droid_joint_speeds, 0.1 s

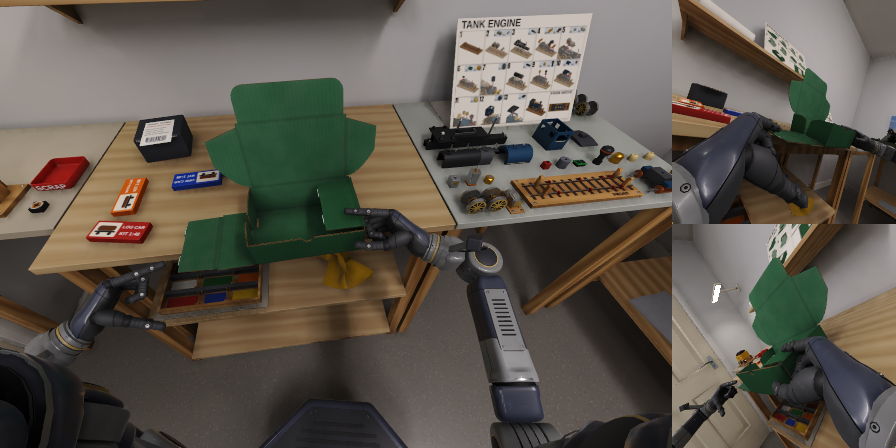R joints 50 17 -53 88 105 -69 -14, 441 -21 870, -31 94 -16, 88 34 34, 23, tips 17 36 125, 29 105 124, 6 43 75, -10 40 66, -21 39 60. L joints 94 15 -26 75 104 -111 -38, 324 364 811, 30 -92 -26, -81 -11 -57, 72, tips 15 12 123, 15 -105 124, 7 -44 74, -9 -40 66, -21 -39 59. Torso joints 456. Base. Camera 106 5 1313, 64 4 -77, 6 -100 0

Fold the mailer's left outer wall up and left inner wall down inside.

[0.00, 0.00, 0.00, 0.00, 0.00, 0.00, 0.00, 0.79, 0.000, 0.000, 0.000, 0.000, 0.000, 0.000, 0.000, 0.000, 0.000, 0.000, 0.000, 0.000, 0.000, 0.000, 0.000, 0.00, 0.01, 0.00, -0.05, -0.01, -0.01, -0.04, 0.25, 0.000, 0.000, 0.000, 0.000, 0.000, 0.000, 0.000, 0.000, 0.000, 0.000, 0.000, 0.000, 0.000, 0.000, 0.000, 0.000, 0.000, 0.000, 0.00]
